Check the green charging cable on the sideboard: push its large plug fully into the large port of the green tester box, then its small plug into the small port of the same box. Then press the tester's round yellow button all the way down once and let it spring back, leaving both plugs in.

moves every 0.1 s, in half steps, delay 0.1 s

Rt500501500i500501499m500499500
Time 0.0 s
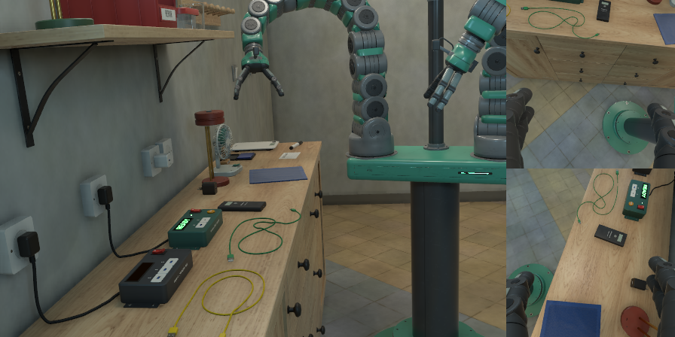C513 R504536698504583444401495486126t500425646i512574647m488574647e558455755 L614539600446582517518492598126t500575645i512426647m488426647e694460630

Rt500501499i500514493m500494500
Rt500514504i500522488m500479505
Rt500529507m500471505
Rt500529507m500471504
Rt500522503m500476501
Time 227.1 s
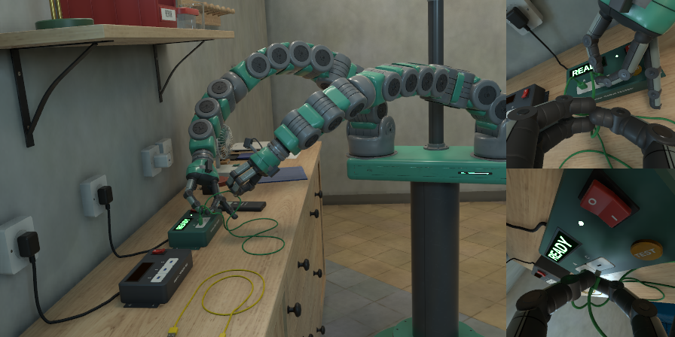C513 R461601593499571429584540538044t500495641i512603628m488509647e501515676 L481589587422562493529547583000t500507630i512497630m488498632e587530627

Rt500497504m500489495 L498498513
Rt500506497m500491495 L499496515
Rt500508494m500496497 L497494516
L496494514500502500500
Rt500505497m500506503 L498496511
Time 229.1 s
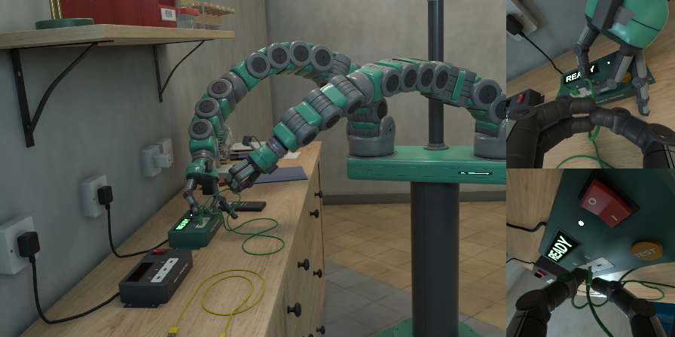C513 R461601593499571429584540538051t500487647i512603628m488507646e501515676 L481588592422562493530547583000t500507630i512497630m488498632e587527629

Rt500505497m500499499
Rt500505496
Rt500506495m500498499
Rt500506496
Rt500506496
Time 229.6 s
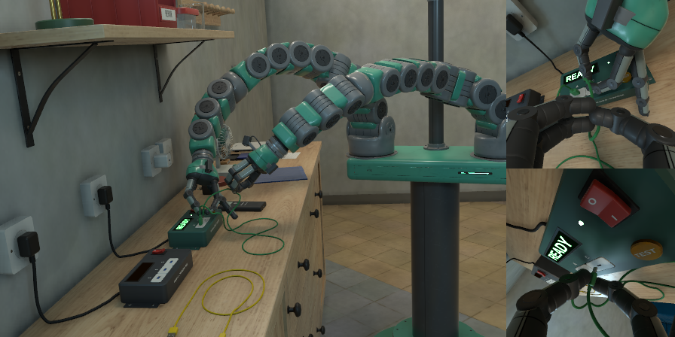C513 R461601593499571429584540538047t500492644i512603628m488508646e501515676 L481588592422562493530547583000t500507630i512497630m488498632e587527629

Rt500506498
hold
hold
hold
hold
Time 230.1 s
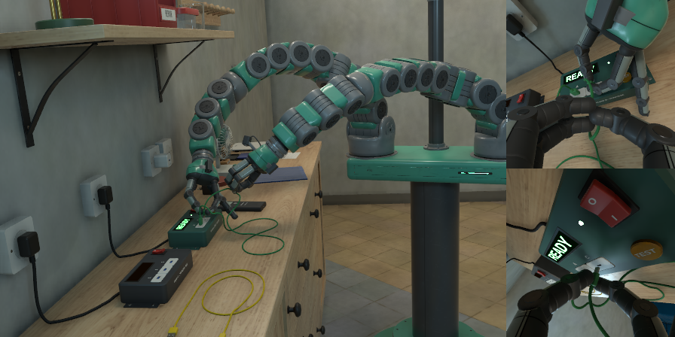C513 R461601593499571429584540538045t500495643i512603628m488510646e501515676 L481588592422562493530547583000t500507630i512497630m488498632e587527629

hold
Rt500495503m500493499
Rm500490498
Rt500496501m500487496
Rt500501498m500487495
Rt500506495m500489495
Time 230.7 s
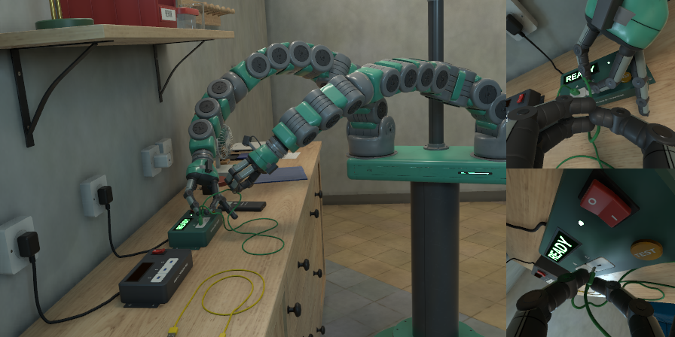C513 R461601593499571429584540538048t500489646i512603628m488505646e501515676 L481588592422562493530547583000t500507630i512497630m488498632e587527629

Rt500512493m500493495
hold
Rt500502502m500503500
Rt500503503m500503500
Rt500504503m500502500
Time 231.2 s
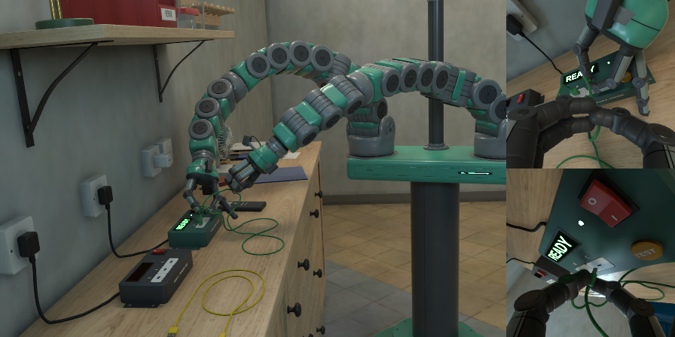C513 R461601593499571429584540538046t500492643i512603628m488506646e501515676 L481588592422562493530547583000t500507630i512497630m488498632e587527629

Rt500507500m500499499
Rt500508496m500495498
Rt500504495m500491497
hold
hold
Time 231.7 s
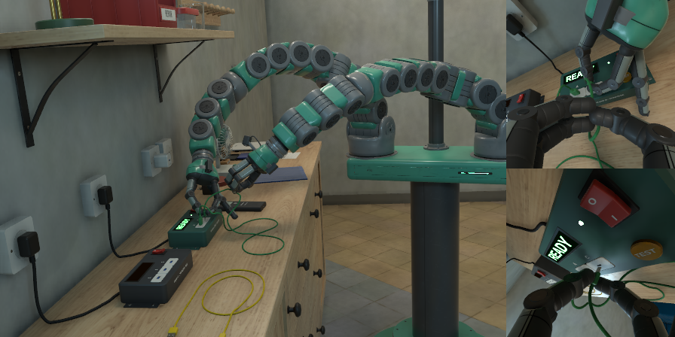C513 R461601593499571429584540538044t500496645i512603628m488511646e501515676 L481588592422562493530547583000t500507630i512497630m488498632e587527629

hold
hold
hold
hold
R499502498498500494500
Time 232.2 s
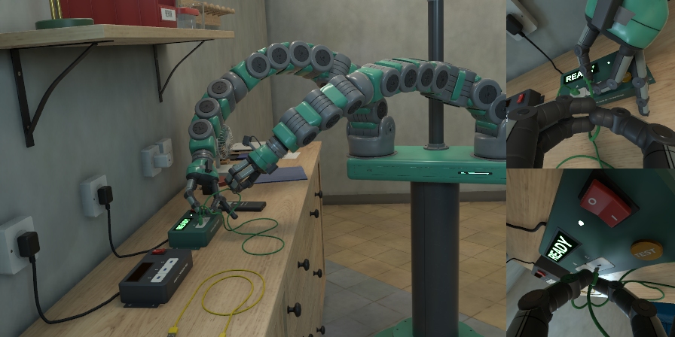C513 R461601593499571429584540538045t500494643i512603628m488509646e501515676 L481588592422562493530547583000t500507630i512497630m488498632e587527629

R499504498496500489500
R499506498497500486500
R499504498498498488500
R499504498499498492500
R499504498499500496500
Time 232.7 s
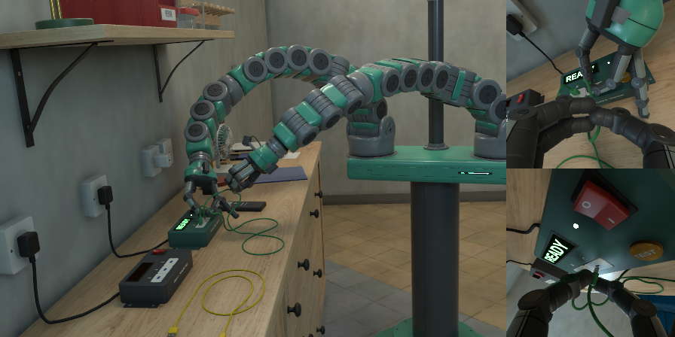C513 R461601592505569428587533538045t500494643i512603628m488509646e498518675 L481588592422562493530547583000t500507630i512497630m488498632e587527629

R502504499
Rt500496502m500495499
R500502500m500493498
Rt500498500m500492497
Rt500502498m500491497
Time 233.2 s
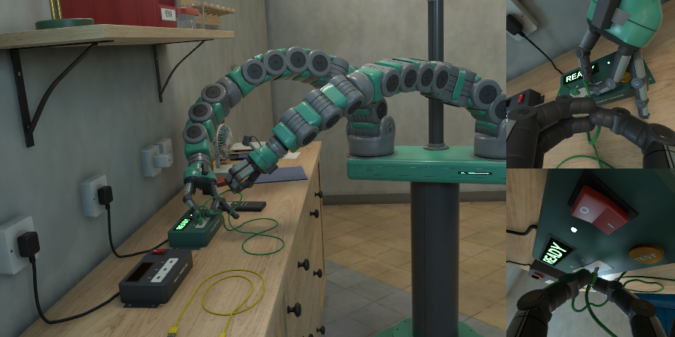C513 R461602592506569428587532538047t500491645i512603628m488507646e498519675 L481588592422562493530547583000t500507630i512497630m488498632e587527629

Rt500506496m500492496
Rt500509494
hold
Rt500499503m500500499
Rt500500504
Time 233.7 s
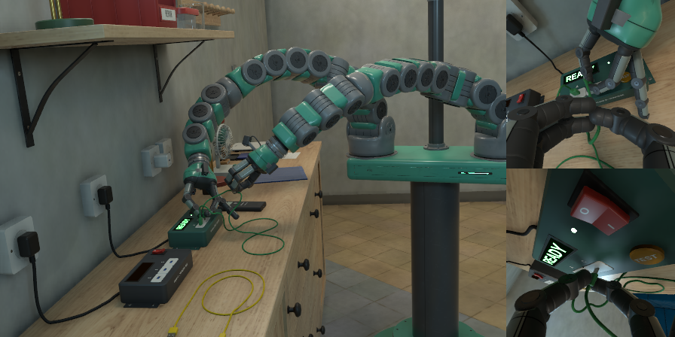C513 R461602592506569428587532538045t500493642i512603628m488507646e498519675 L481588592422562493530547583000t500507630i512497630m488498632e587527629

Rt500501503
Rt500505500m500497499
R500500500504500501500t500507496m500495499
R502500499511500501500t500507494m500493499
R503500501515500501500
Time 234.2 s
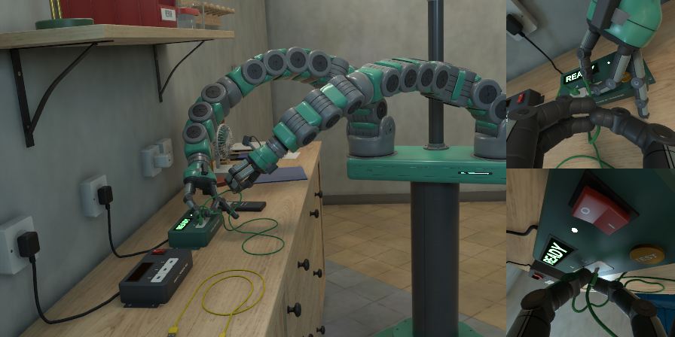C513 R461602592506570428587532538046t500493646i512603628m488508646e498519675 L481588592422562493530547583000t500507630i512497630m488498632e587527629

R501500504516500503500
R501498504516500503500
R503498501516500503500
R501500502513500502500t500497503m500498498
Rm500497497
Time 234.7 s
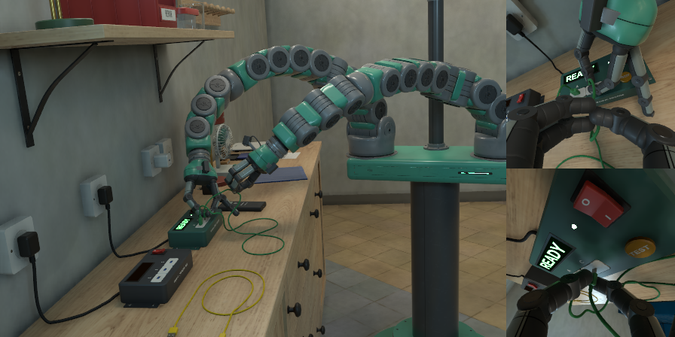C513 R461602593504579439587528542045t500494643i512603628m488508647e500514670 L481588592422562493530547583000t500507630i512497630m488498632e587527629

Rm500495495
Rt500502499m500495495
Rt500506496m500495496
Rt500508493
hold
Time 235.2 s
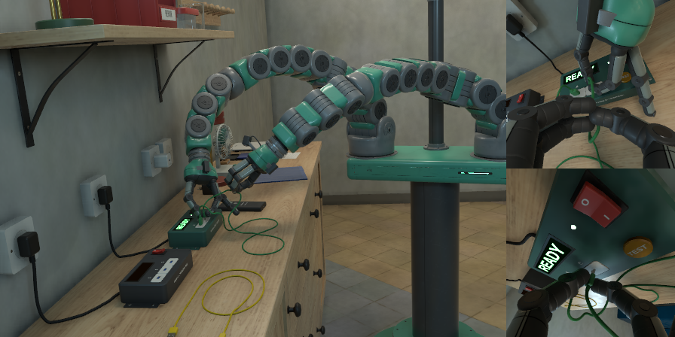C513 R461602593504581441586527543047t500491645i512603628m488506644e501514669 L481588592422562493530547583000t500507630i512497630m488498632e587527629

R500498500
Rt500499503m500499503
R500498500t500500503m500496503
R500498500t500503503m500493502
R500498500t500507499m500493501
